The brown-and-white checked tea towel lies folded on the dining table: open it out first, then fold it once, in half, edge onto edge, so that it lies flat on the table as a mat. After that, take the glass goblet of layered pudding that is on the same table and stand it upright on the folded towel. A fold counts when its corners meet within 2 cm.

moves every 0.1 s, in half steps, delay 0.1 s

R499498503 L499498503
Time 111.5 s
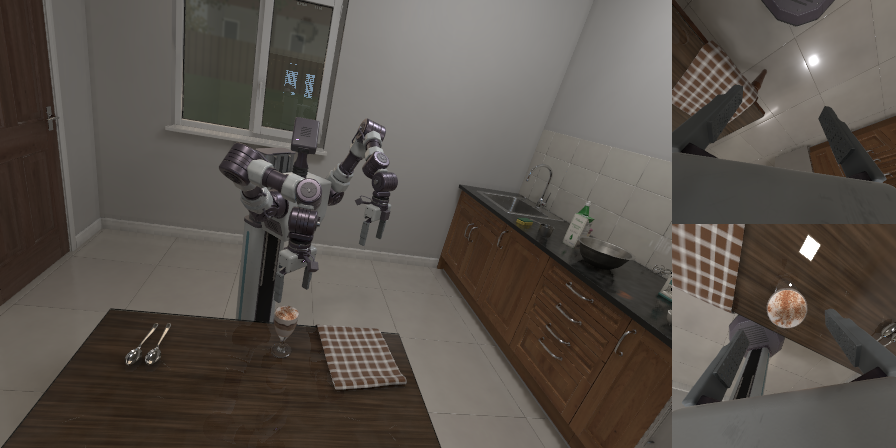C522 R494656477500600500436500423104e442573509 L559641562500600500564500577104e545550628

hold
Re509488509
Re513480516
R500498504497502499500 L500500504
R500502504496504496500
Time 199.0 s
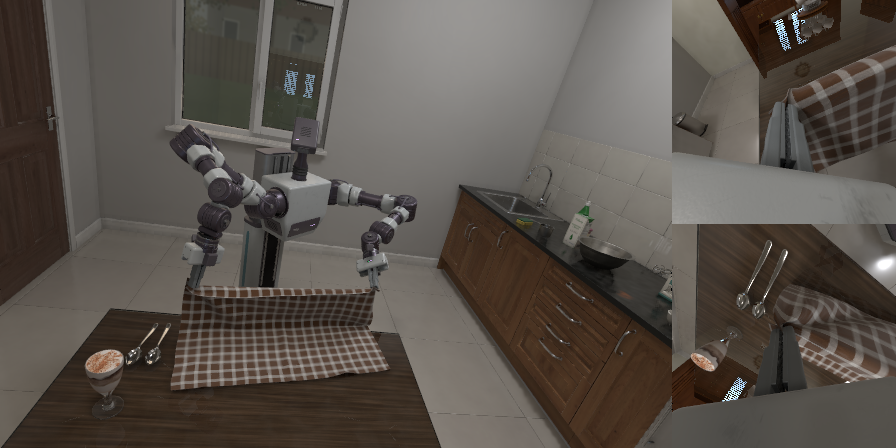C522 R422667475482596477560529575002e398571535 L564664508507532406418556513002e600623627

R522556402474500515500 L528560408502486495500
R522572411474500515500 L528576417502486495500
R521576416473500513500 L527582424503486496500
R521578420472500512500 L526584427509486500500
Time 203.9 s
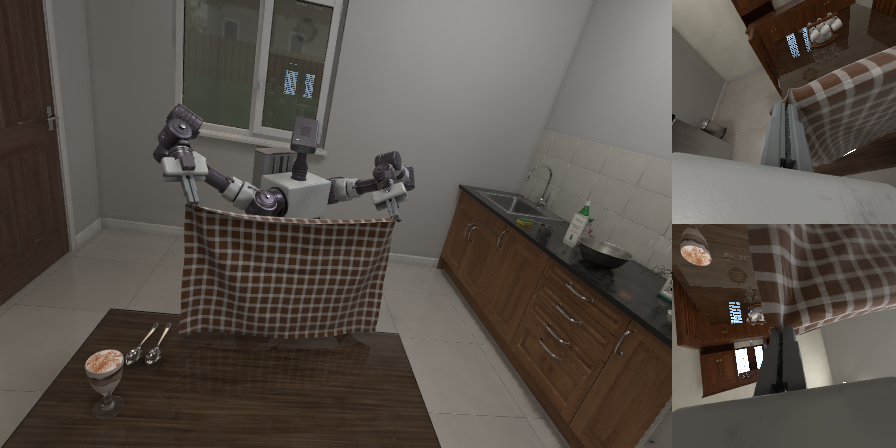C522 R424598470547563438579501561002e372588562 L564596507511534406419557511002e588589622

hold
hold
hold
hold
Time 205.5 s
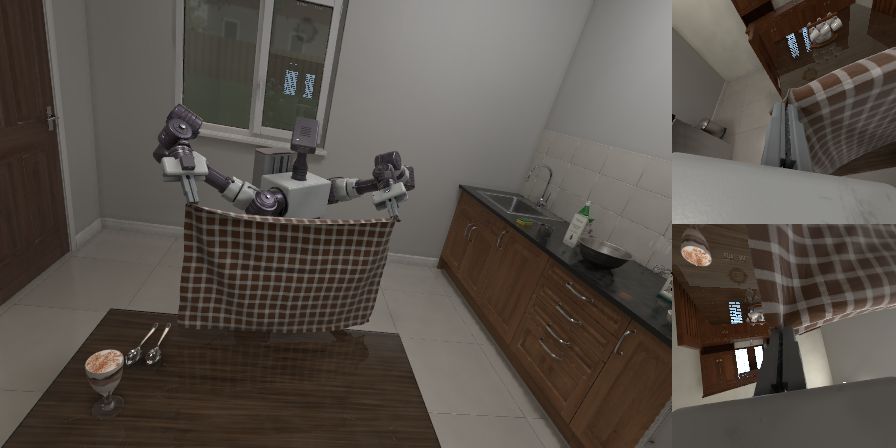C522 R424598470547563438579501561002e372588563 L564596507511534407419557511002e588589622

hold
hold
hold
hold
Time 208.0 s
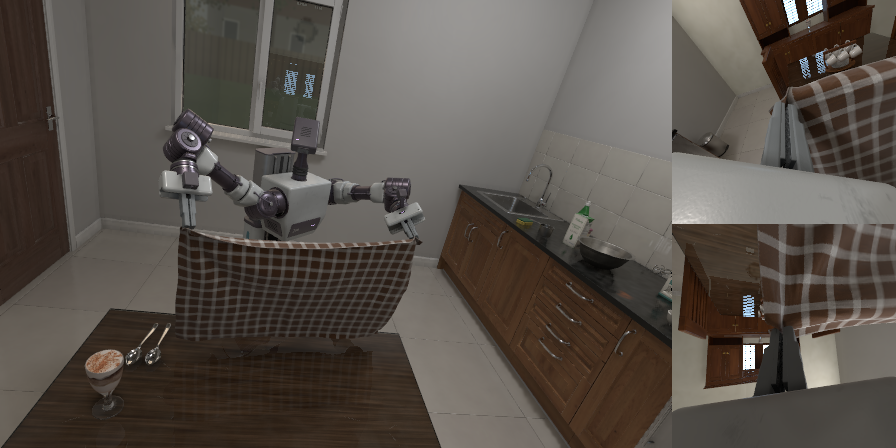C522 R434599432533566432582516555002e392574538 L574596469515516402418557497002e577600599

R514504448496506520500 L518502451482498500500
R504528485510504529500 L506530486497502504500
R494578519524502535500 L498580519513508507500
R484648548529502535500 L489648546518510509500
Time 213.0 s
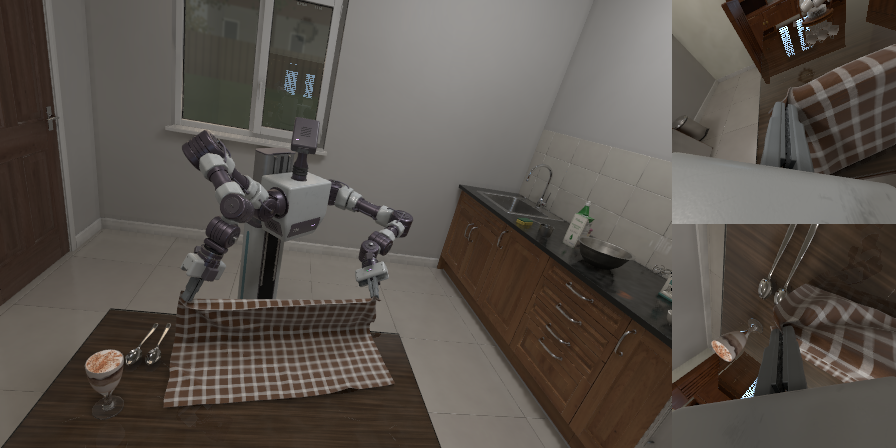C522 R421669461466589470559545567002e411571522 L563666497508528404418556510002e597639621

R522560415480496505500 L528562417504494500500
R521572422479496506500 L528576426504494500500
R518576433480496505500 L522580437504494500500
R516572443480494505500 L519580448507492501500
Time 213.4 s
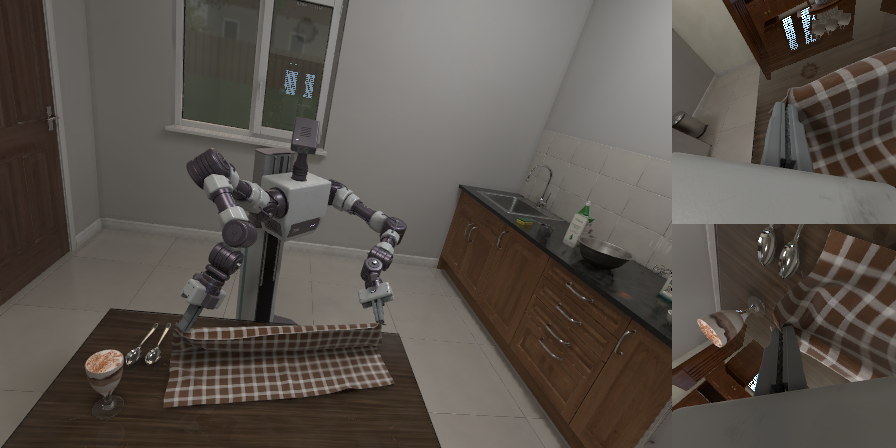C522 R425681443463583458554556563002e420580510 L568678479511531406417555508002e588644607

R512560456482496504500 L515566459509492500500
R508548467482496504500 L513556471510492502500
R504528480486496503500 L508534485507494501500
R500514496
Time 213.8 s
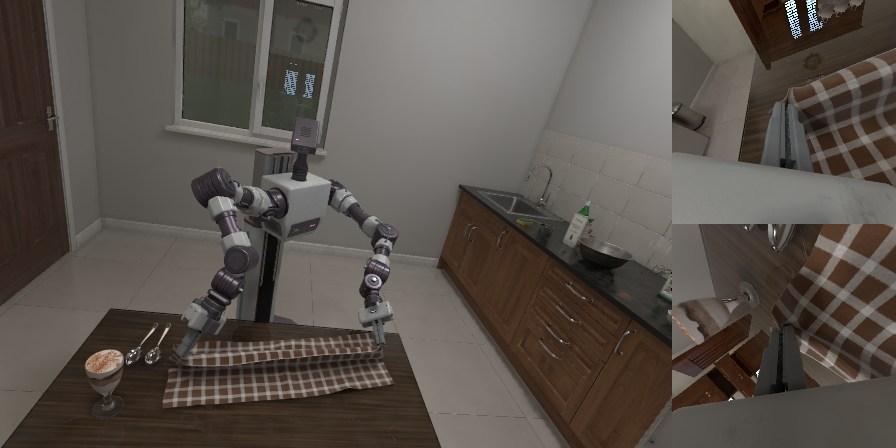C522 R428693434461576448551564557002e427591501 L571691471515537408416554508002e579649598

L502500504
R498498505 L503498505500498500500
hold
hold
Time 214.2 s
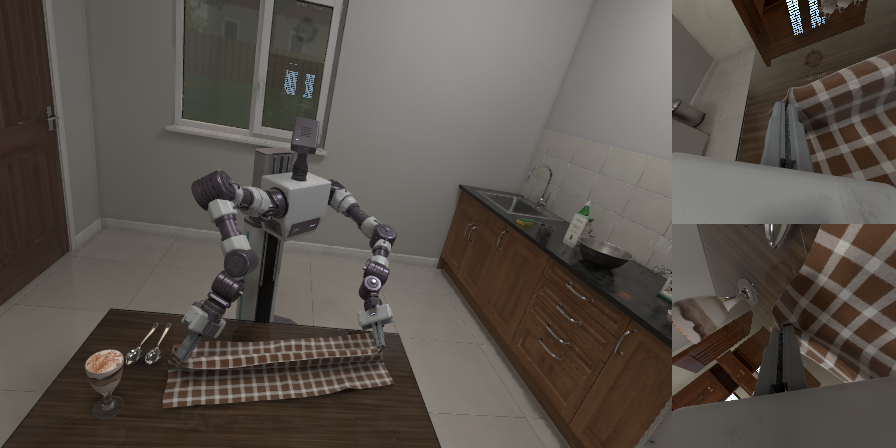C522 R428694434462575446550566556002e427592500 L571692470516538409416554507002e577650596

hold
hold
R503514483492498502500 L505516488508494498500
R506532463486494503500 L511536472514488497500
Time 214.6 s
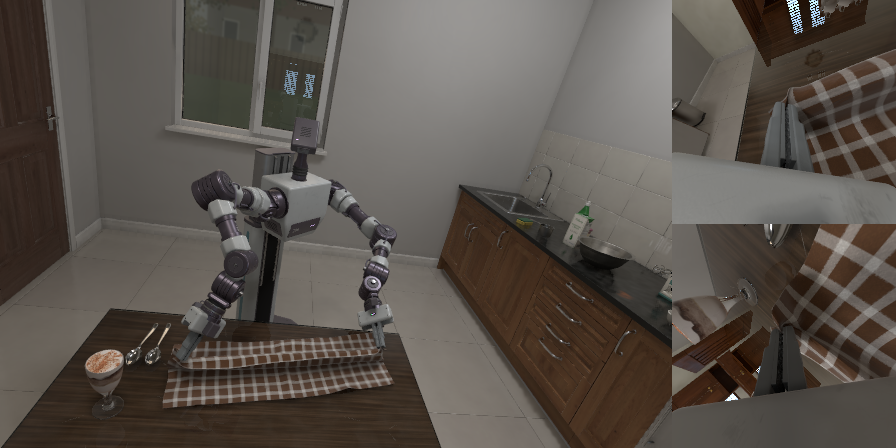C522 R428694433462575446550566556002e427592500 L571692470517538409416554507002e577650596

R510544448481492503500 L513546458519484497500
R513540449483492502500 L515542459519484497500
R511530463487494502500 L513530471515486499500
R507520479492496502500 L508520489509490500500
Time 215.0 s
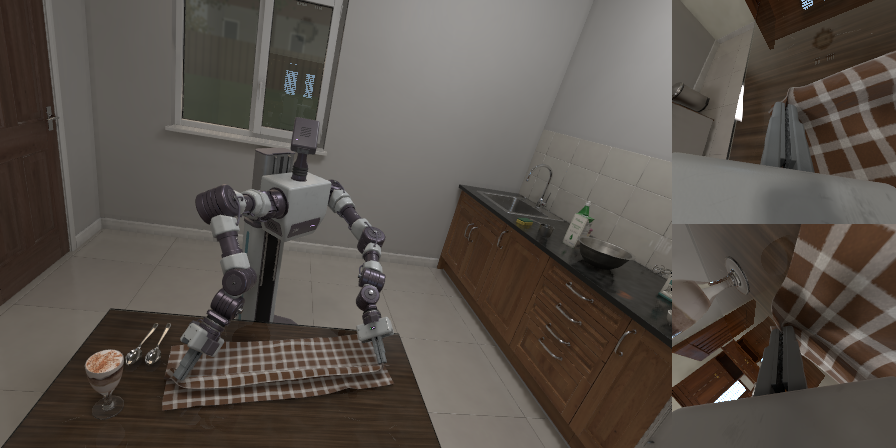C522 R430703423463568437546572551002e432600496 L574701461526549416417555506002e563650585

R504512491494498501500 L505512502
R501508497 L503508505
hold
R498498501500500500518 L500498504499500498518
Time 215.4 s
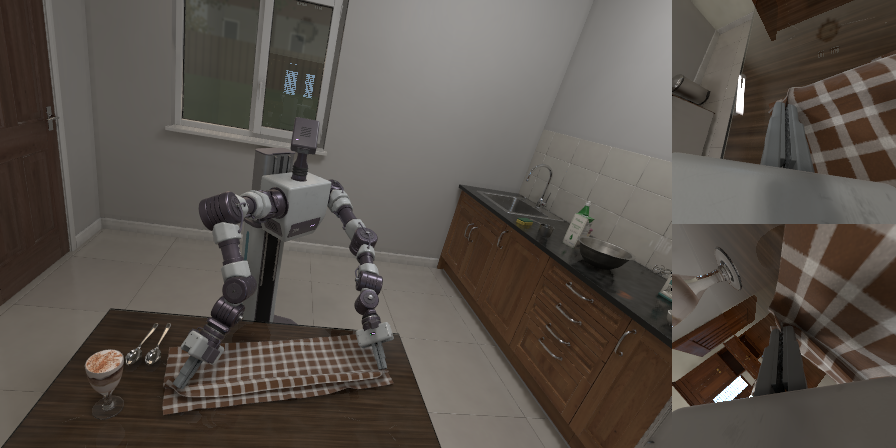C522 R431706421464566434546574549002e435605494 L574704460528551418416554505002e555651581

hold
hold
hold
hold
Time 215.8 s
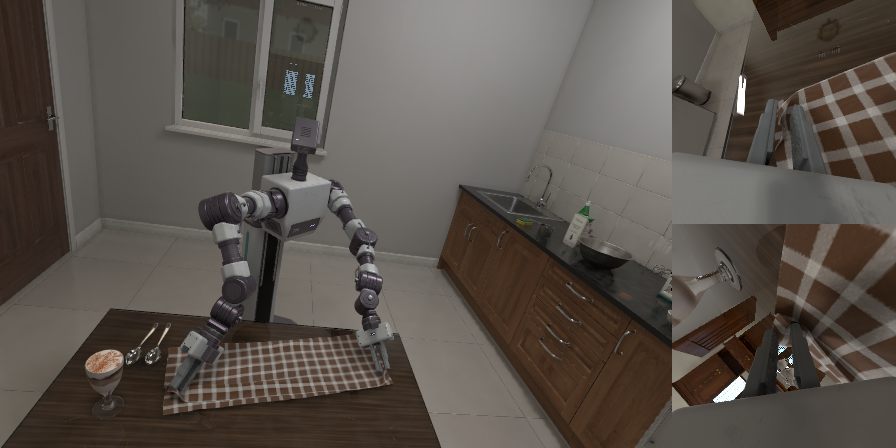C522 R431706421463566435546574549021e435605494 L575704460528550418417555505020e555651581

R499498503
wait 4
L496496506
hold
hold
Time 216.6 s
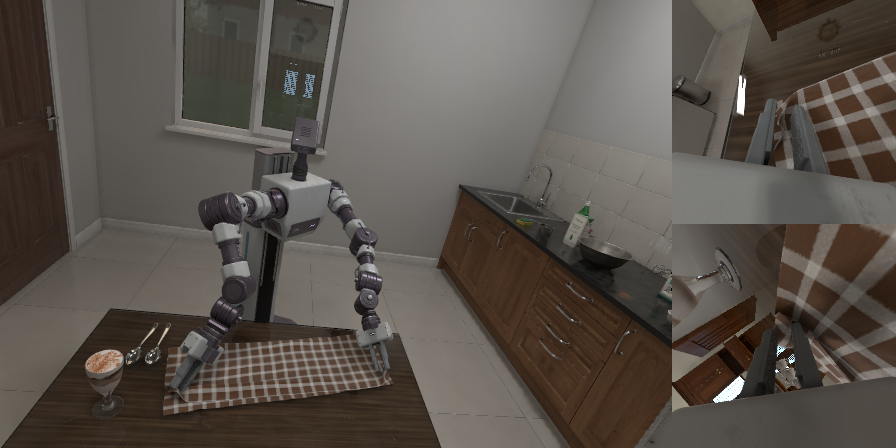C522 R431706421463566435546574550020e435605494 L574704460528550418417555505020e555651581

hold
R503496496 L505498506
R504494489 L513500507
R505494484 L522500509
R505496479 L525500510
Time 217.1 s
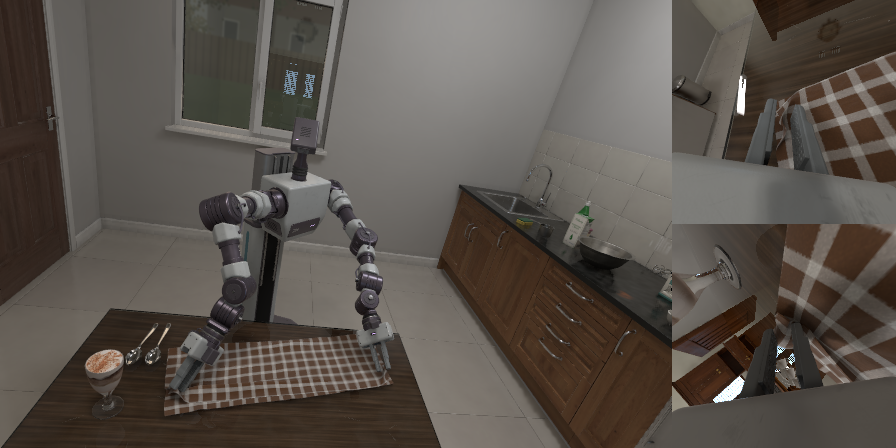C522 R431705420464566435546574549021e435605493 L576704461528550418417555505020e556651581

R504498478 L527498509
R505500479 L525496510
R503500483 L522496509
R502500486 L518496509
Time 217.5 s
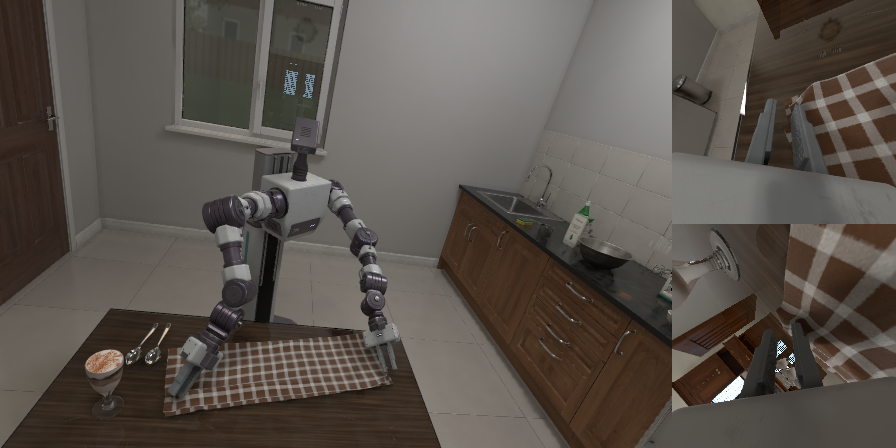C522 R432706415463566435546574550021e438607493 L581705461528550418417555505020e556651581

L508496507
R500494500 L501494506
R499482503 L498482505
R500468504 L499468507
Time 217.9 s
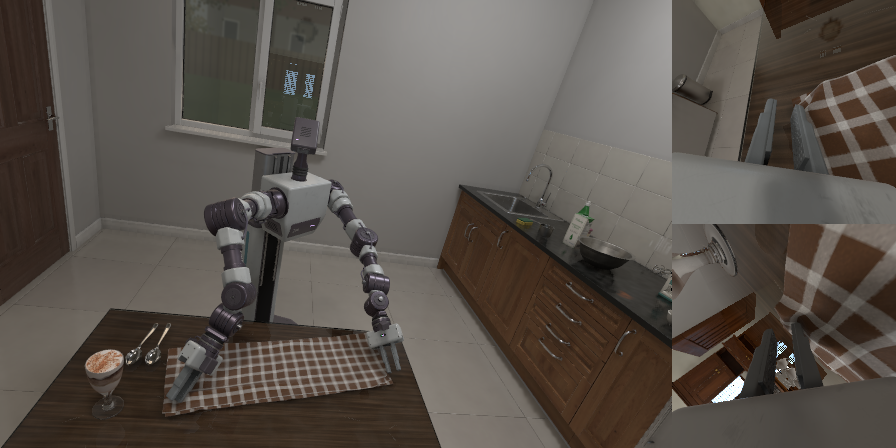C522 R432706413463566435546574550021e439608492 L583705461528550418417555505020e556651581

R498454510 L497452513
R496444515 L496446518
R494444519 L493444521
R492454520 L493454521
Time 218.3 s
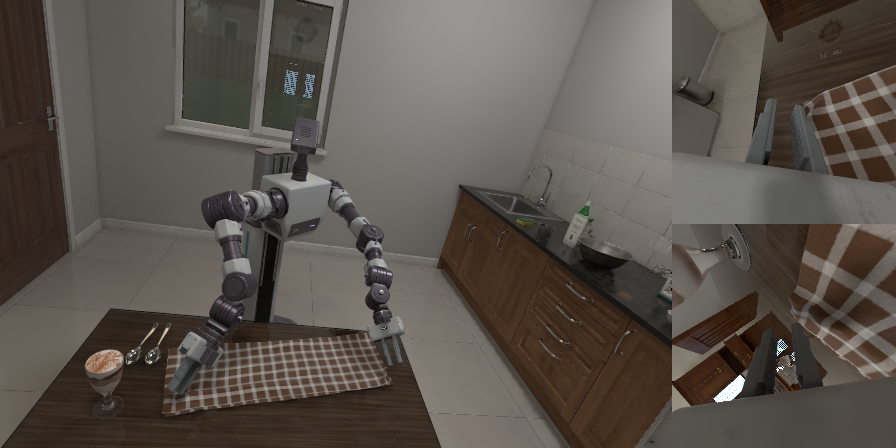C522 R432698414464566435546574550021e436602494 L583697462528550418417555505020e562646584

R493472513 L495472516
hold
hold
hold
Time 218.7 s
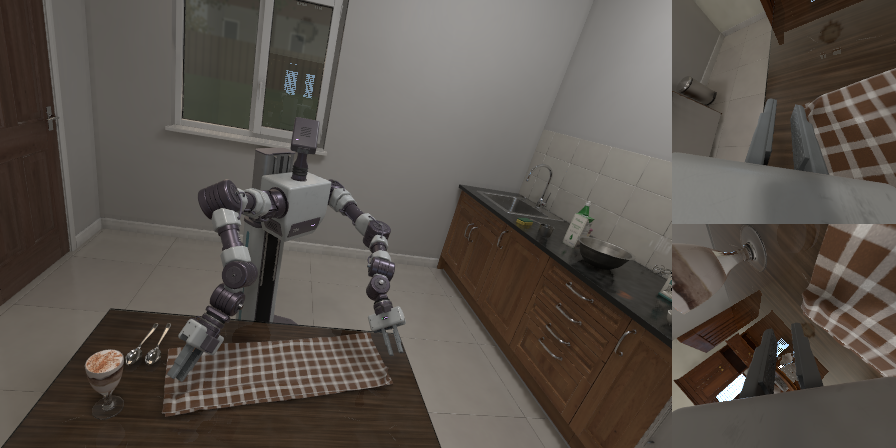C522 R431692416464566435546574550021e433597496 L582691465528550418417555505020e568643587

hold
R500496504
R500496504
R500496504
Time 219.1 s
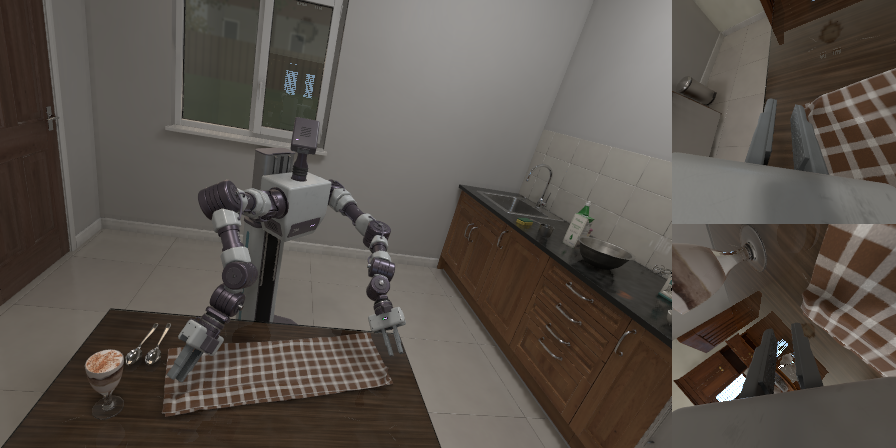C522 R431692416464566435546574549021e433597496 L582691465528550418417555505020e568643587

R500496504
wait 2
R502498508500502496512 L497490508500500500511
R504500513504506489524 L494482514500500500522
R506504521508510480500 L491468522
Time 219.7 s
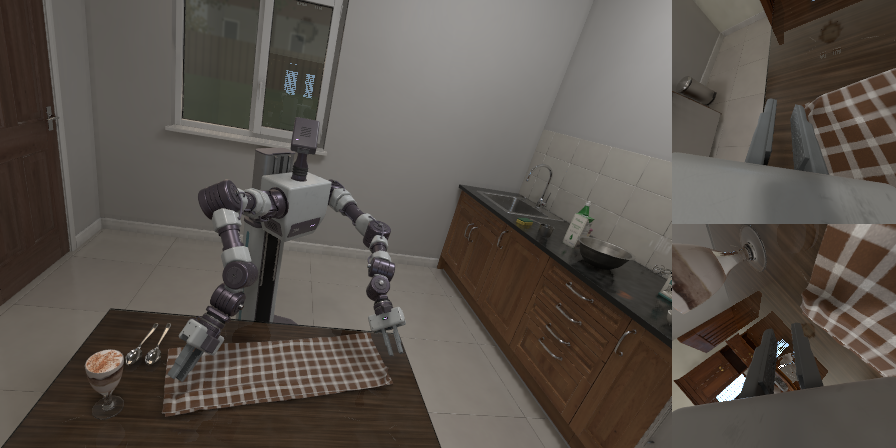C522 R432692417464567435546574549022e433597497 L582691465528550418417555505020e568643587

R509506527511514472527 L488460530500500500523
R509508531513518469500 L487448540
R512508532513518469522 L484442548500500500511
R512508532513518467500 L485442559498500501500
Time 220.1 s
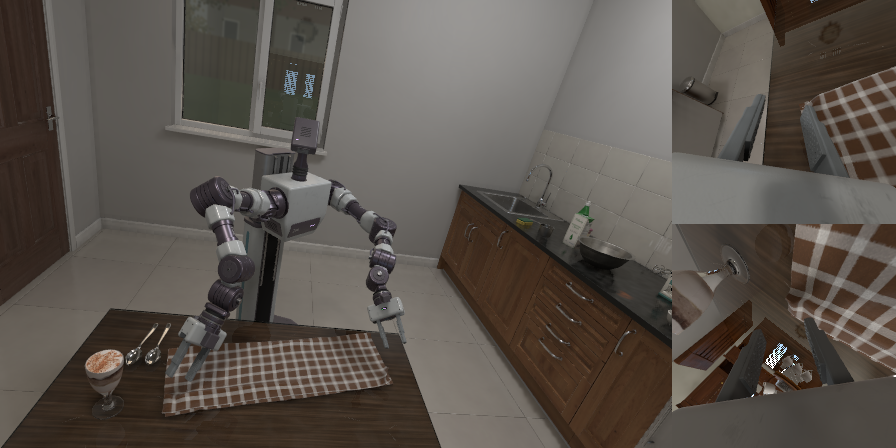C522 R433694421470576442562561549055e426597498 L580684470529550418417555505048e575639591

R512508532513518467516 L488446566498500501505
R511506530513518469500 L493456575497500504500
R513506530513518469519 L497462580497500504505
R513506531513518469500 L500468585497500504500
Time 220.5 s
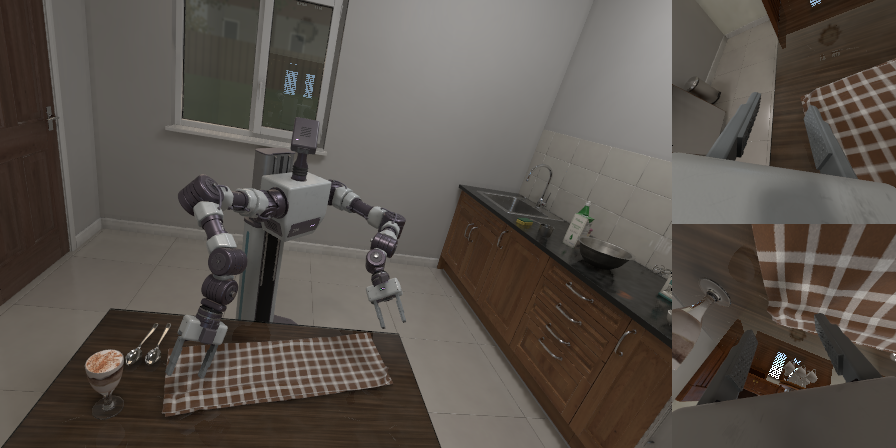C522 R436696427482586452580541544080e417599501 L578673483528549418416555504058e585634601

R513506531513518467519 L501470587496500502505
R513504531513518467500 L500472589495500503500
R513506530513518467500 L500474589496498504503
R513512525511514472500 L503474586
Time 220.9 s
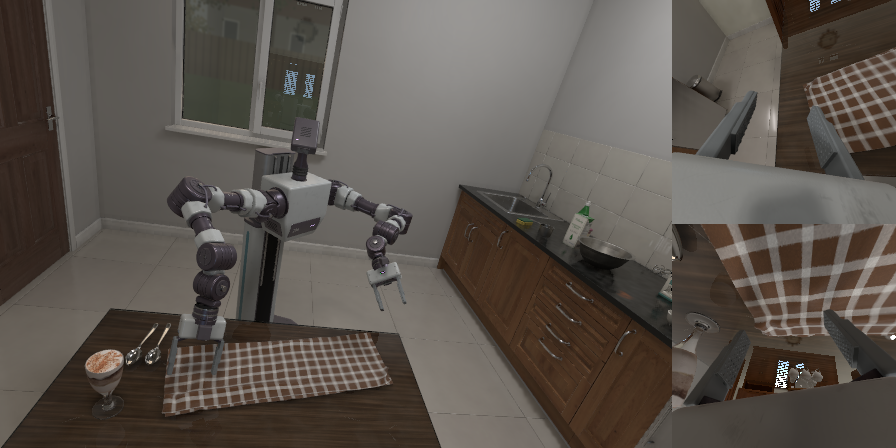C522 R439698432497592461592518536104e407603504 L579667500527547416415553503067e594633614

R511520517510510479500 L502476580497500504500
R507530505505506488500 L502478571
R507534492502504495500 L502484557497500504500
R506528481 L503486541
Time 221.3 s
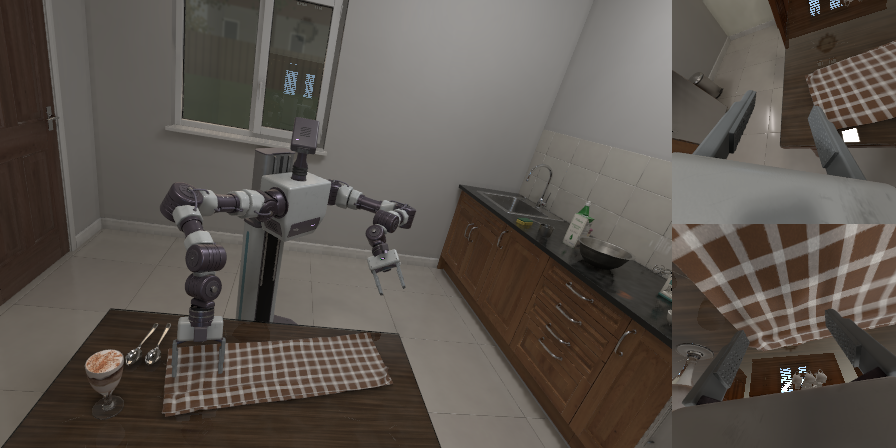C522 R442702435509594467596501529104e402609505 L579663516527546415414551501070e600631626

R506518472 L500492527
R511504463 L498494514
R514498457 L499498507
R518496451
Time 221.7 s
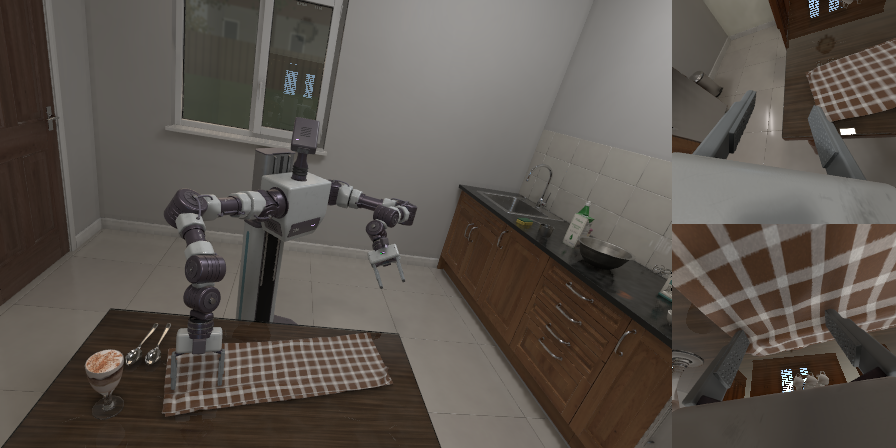C522 R443707429509594467596501528104e408612501 L580661521526546415414550501070e601629630

R518496451
R515490454
R513480460
R509460473
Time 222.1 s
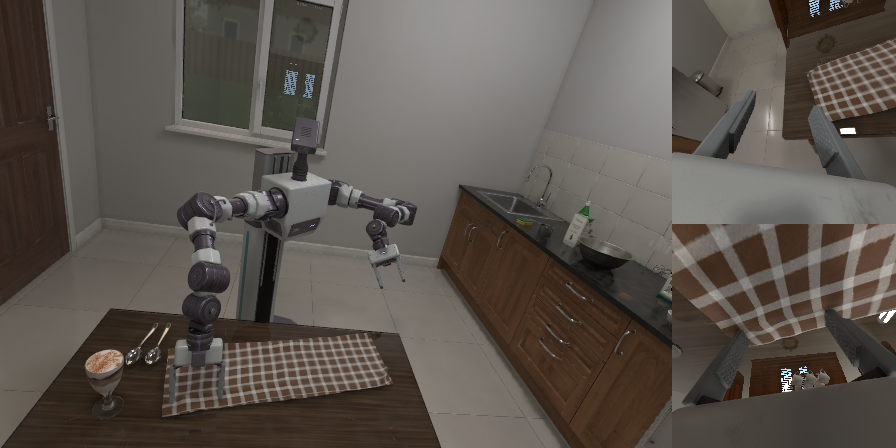C522 R446706419509594467596501528104e420610496 L580661521526546415414550501070e602629630

R506446486
R502446495
R500458500
R496476502
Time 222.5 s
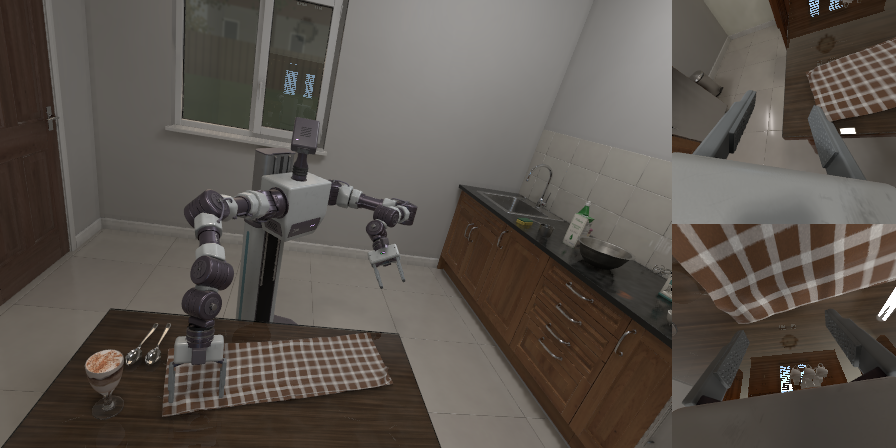C522 R448698415509594467596500528104e424607496 L580661521526546415414550501070e601629630

R499490503
hold
hold
hold
hold
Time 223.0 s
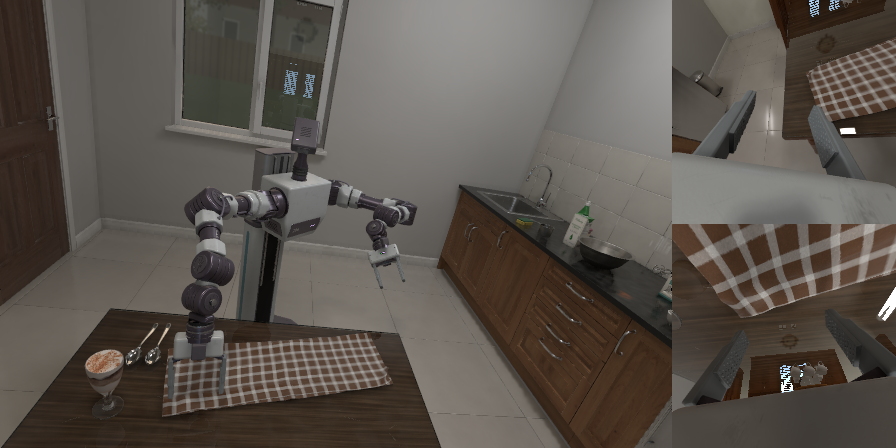C522 R448695414509594467596501528104e424605496 L580661521526546415414550501070e602629630

hold
hold
L501500502
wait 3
R492488506498504501500
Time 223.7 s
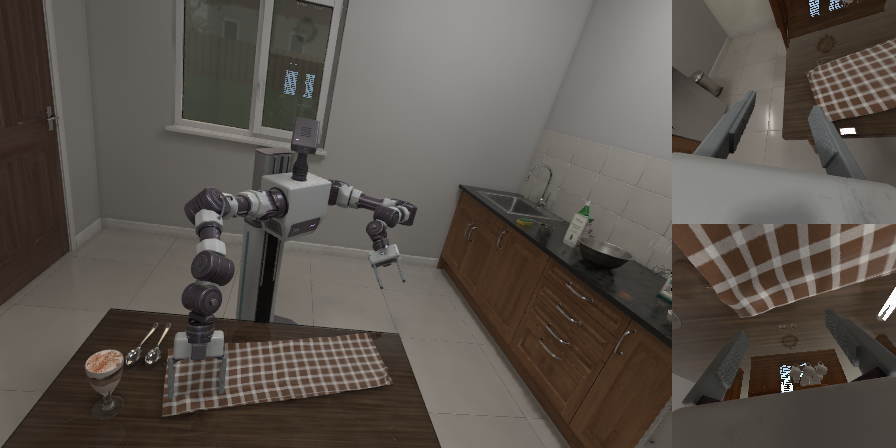C522 R448695414509594467596501528104e424605496 L580661521526546415414550501070e602629630

R485478510498508501500
R474462515496514500500
R463450521494520501500
R452436524491526500500
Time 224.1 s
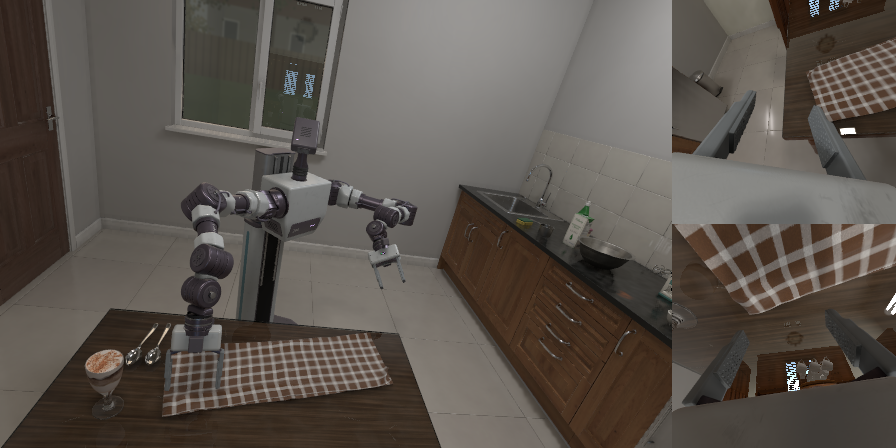C522 R444690416507593464598501521104e421603498 L580661521526546415414550501070e602629631

R445426528491530500500
R440424528491534500500e450484530
R439428526492534502500
R436438519492534502500 L499498503
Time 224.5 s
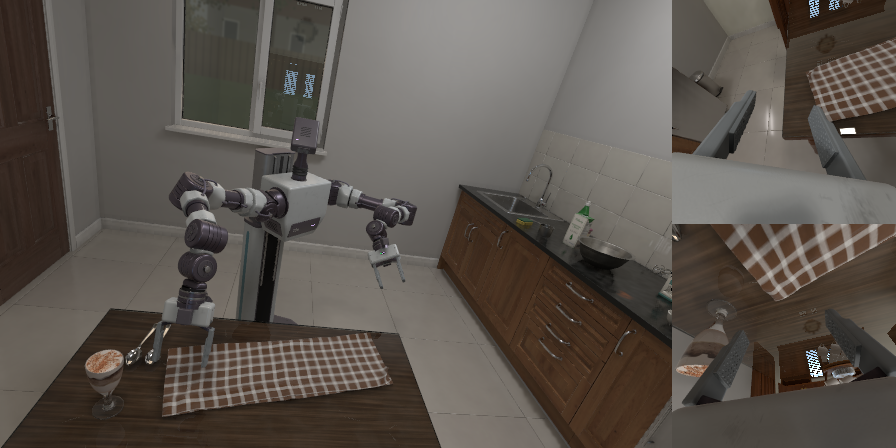C522 R434677421498591458600502500104e409599504 L580661521526546415414550501070e602629631

R433452509492534502500
R429468497490534503500
R428480485490532503500
R425488479490532503500
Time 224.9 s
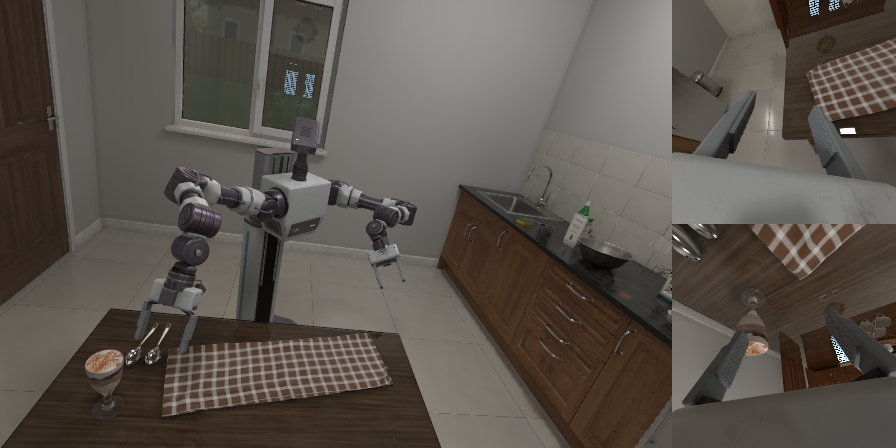C522 R420668422487588454597502477104e404597509 L580661521526546415414550501070e601629630

R427492479491532500500
R433492482491530500500
R444492486492526502500
R460494491494520501500
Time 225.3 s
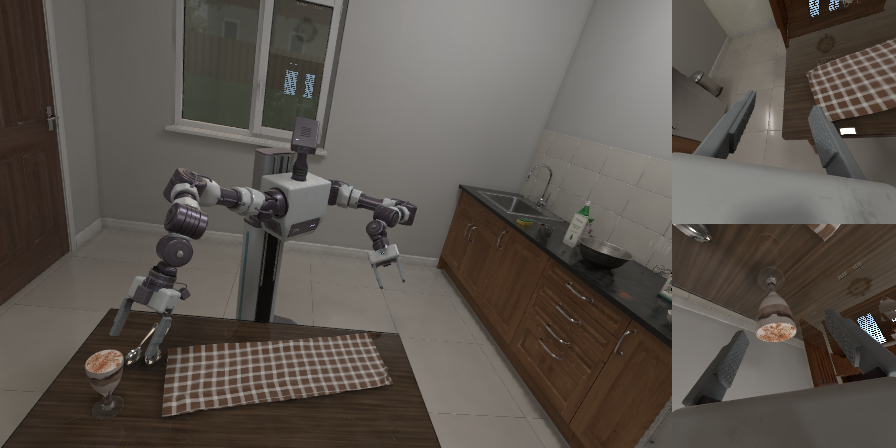C522 R406667418477585453590501457104e404598508 L580661521526546415414550501070e602629630

R473494496496512500500
R486496498498506501500
hold
hold
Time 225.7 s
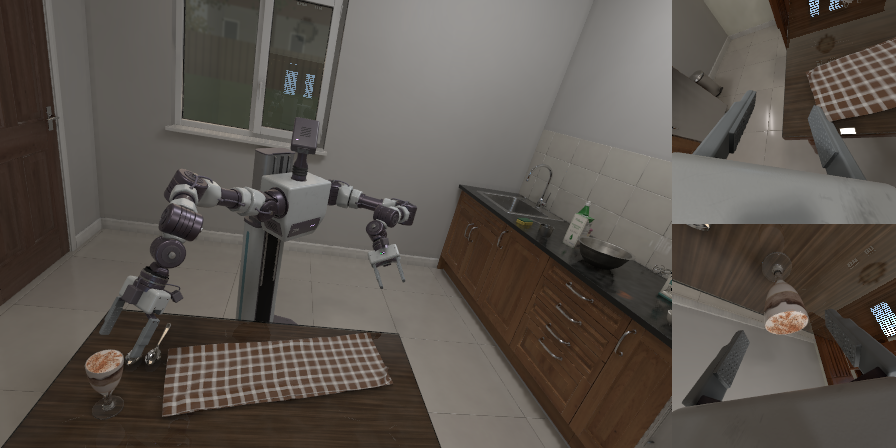C522 R401667416473584453587500450104e404599508 L580661521526546415414550501070e602629630

hold
hold
R496504502
R494514496
R489528487
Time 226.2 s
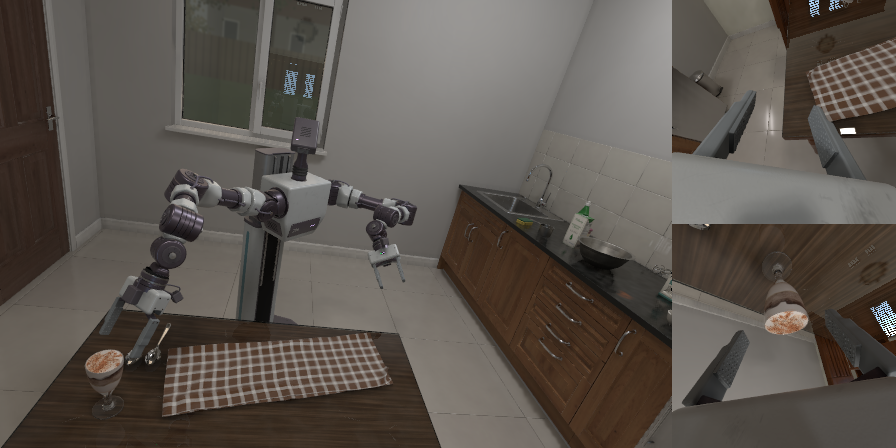C522 R401667416473584453587500450104e405599507 L580661521526546415414550501070e602629630

R487540479
R485548474498500501500
R481554471
R482550473497500499500
